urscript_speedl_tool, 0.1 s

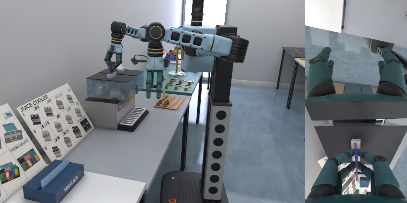R -225 324 1524, -17 98 -10, 95 14 -28, 0, tips 19 -7 130, 19 7 131, -19 7 130, -19 -7 130. L 13 300 998, 0 100 0, 8 0 100, 112, tips 19 66 131, 19 -66 131, -19 -66 131, -19 66 131. Base. Camera 677, 1 33 94, 100 -2 0

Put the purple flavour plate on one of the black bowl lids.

speedl(in_tool([0.009, -0.017, 0.012, -0.31, -0.04, 0.00]), a=5) # right
rq_move(255) # right
set_thumb([0.000, 0.000, 0.000]) # right
set_index([0.000, 0.000, 0.000]) # right
set_middle([0.000, 0.000, 0.000]) # right
set_ring([0.000, 0.000, 0.000]) # right
speedl(in_tool([0.000, 0.000, 0.000, 0.00, 0.00, 0.00]), a=5) # left
rq_move(0) # left
set_thumb([0.000, 0.000, 0.000]) # left
set_index([0.000, 0.000, 0.000]) # left
set_middle([0.000, 0.000, 0.000]) # left
set_ring([0.000, 0.000, 0.000]) # left
set_base([0.000, 0.000, 0.00])
